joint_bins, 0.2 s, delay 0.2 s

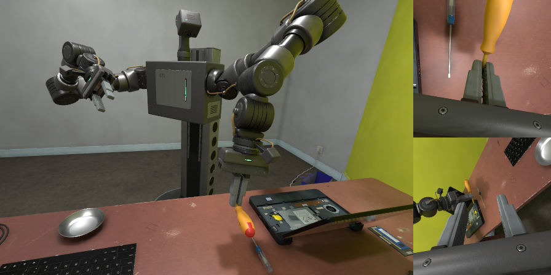R joints 77 20 -49 121 -70 -19 -11, 499 53 296, 33 82 -47, 30 -56 -77, 40. L joints -34 129 5 119 -35 1 -2, 463 480 104, 26 0 -97, 61 -78 16, 4. Torso joints 568. Camera 835 606 389, -82 -48 -32, -52 85 5

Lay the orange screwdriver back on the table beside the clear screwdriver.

128 128 128 129 128 128 129 94 110 131 131 123 129 119 136 0 128
